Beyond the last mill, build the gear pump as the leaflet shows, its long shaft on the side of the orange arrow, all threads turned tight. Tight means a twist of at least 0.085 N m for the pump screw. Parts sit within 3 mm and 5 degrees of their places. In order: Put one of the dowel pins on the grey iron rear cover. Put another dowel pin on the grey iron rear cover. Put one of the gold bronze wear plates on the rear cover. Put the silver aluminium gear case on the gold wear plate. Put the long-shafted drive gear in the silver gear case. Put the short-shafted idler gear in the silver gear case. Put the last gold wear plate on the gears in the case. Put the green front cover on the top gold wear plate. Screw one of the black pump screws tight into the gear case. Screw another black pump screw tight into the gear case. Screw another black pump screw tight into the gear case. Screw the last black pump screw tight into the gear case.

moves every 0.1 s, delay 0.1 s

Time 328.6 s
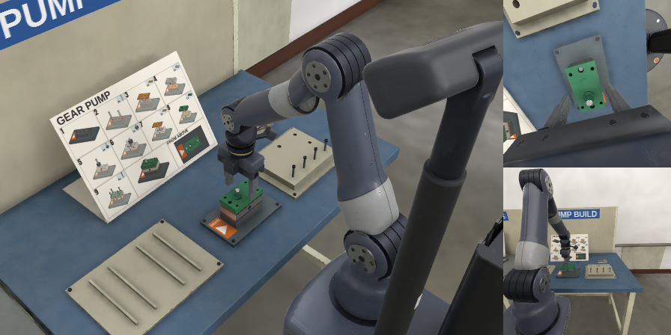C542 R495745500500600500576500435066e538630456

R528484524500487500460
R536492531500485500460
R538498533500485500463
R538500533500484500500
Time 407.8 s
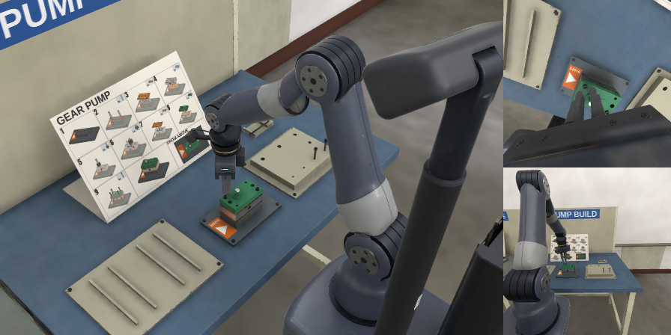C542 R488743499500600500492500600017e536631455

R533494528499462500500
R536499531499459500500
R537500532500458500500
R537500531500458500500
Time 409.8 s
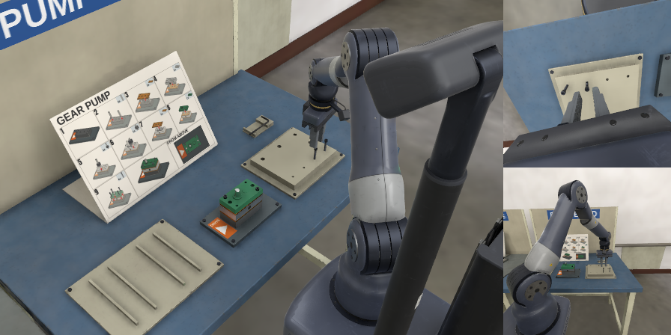C542 R547751550500600500444500417023e557641484

hold
R501507500
R501513500
R501513500
R500509499
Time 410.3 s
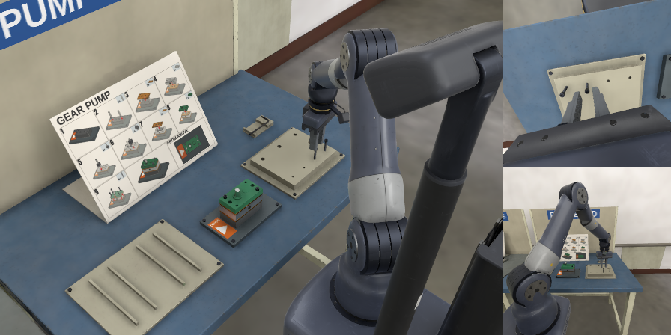C542 R547755550500600500444500417023e556643486

R500505499
hold
hold
R500499499500500500477
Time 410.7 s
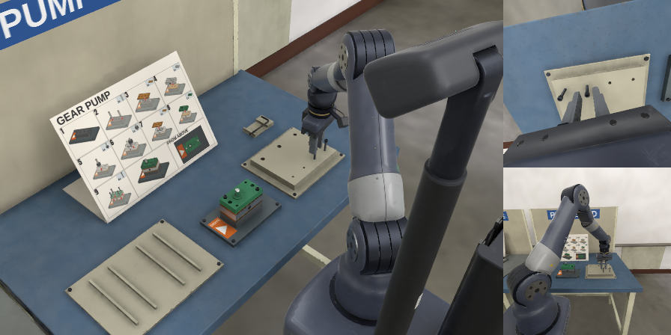C542 R547757550500600500444500417023e556643486

hold
hold
hold
hold
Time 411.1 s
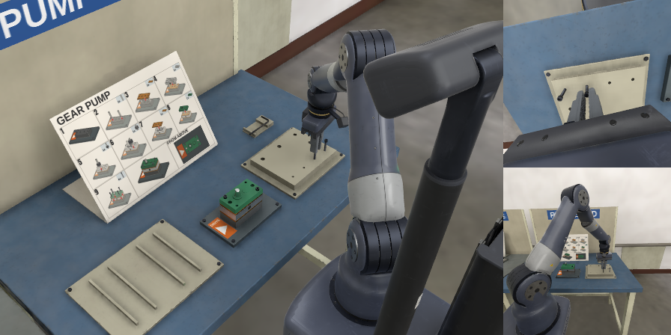C542 R547757550500600500444500417009e556643486

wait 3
R501492500
R501483500500499500500
R500476499500495500500
R500471499500490500500
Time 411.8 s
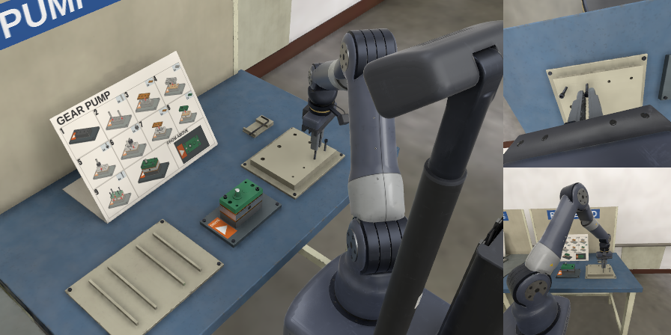C542 R547753550500600500444500417008e557642485

R498462498500482500500
R496457496500473500500
R486466488500465500500
R477481480499460500500
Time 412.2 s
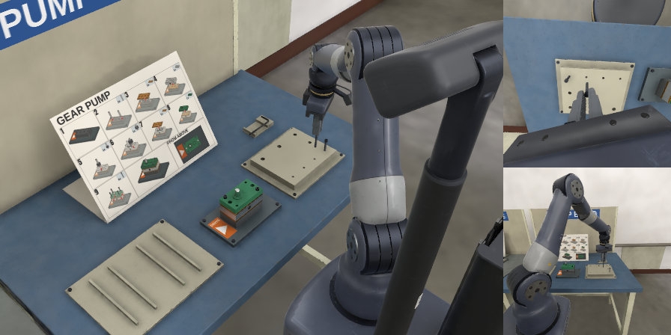C542 R545736549500600501475501403008e557635475

R470493476499458500500
R468498474500457500500
R467499473500457501500
R468499473499457501500
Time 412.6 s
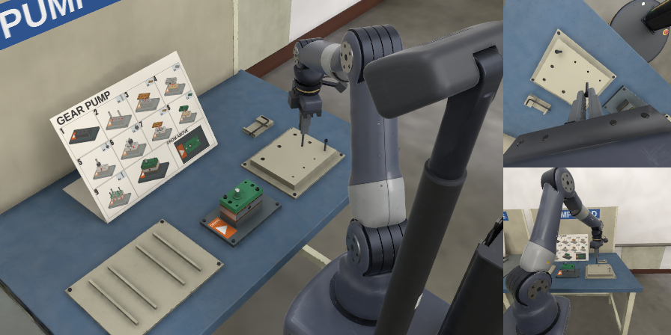C542 R532733538500600500537500407008e552632468

R468500474499457500500
R468500474500457500500
R468499474500457501500
R469499473500458501500
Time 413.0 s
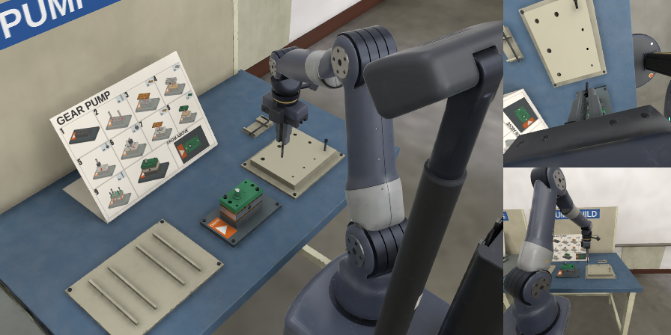C542 R518733527500600500586500449008e548630462

R469500474499458500500
R468500474499458500500
R471501476499460501500
R475503479500464501500
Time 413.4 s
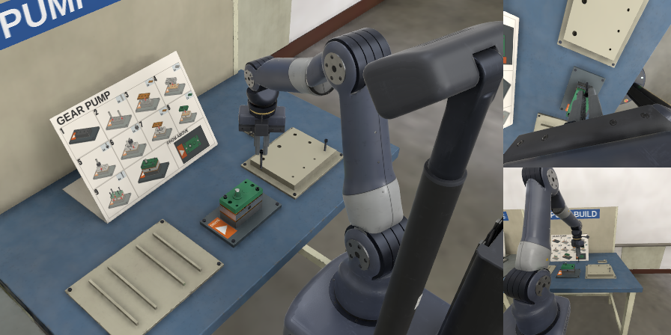C542 R506733517501600499600499502008e544629458

R483507485500472501500
R491510492500482500500
R497507497500491500500
hold
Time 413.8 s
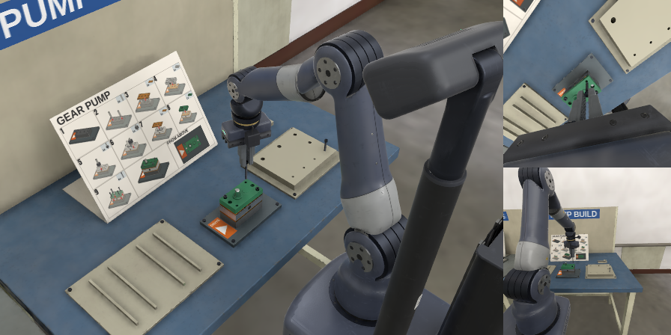C542 R498737510501600500589500545008e541630457

R501500500
hold
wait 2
R501502500
R502504501
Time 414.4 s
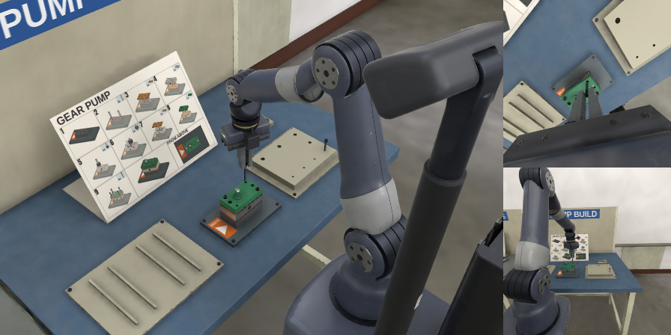C542 R498737510500600500589500545008e541630457

R502505500
R501504500
hold
R501501500
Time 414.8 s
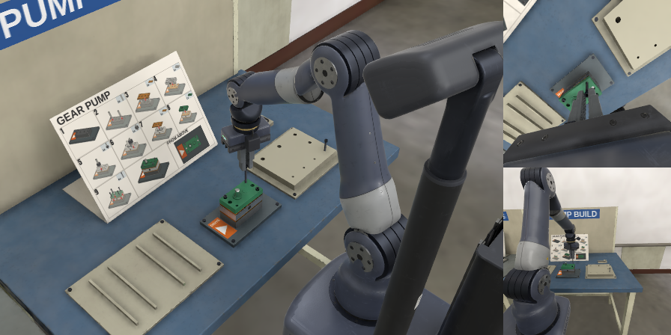C542 R498739510500600500589500545008e540630458

hold
hold
R500505499
R500512499
